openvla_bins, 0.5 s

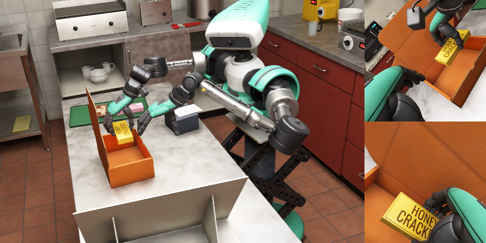R -227 32 1472, 8 88 47, -93 23 -28, 52, tips 15 12 125, 21 79 126, 4 79 125, -13 79 122, -27 76 109. L -77 31 1320, -4 88 48, 99 9 -8, 96, tips 15 12 123, 21 -104 125, 4 -106 126, -13 -107 122, -28 -103 103. Base. Camera 842, -6 -88 -47

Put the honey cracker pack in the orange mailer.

135 186 138 128 127 127 98 128 128 128 128 128 128 128 128 128 128 128 128 128 128 128 128 128 128 128 128 128 255 128 128 128 128 128 128 128 128 128 128 128 128 128 128 128 128 128 128
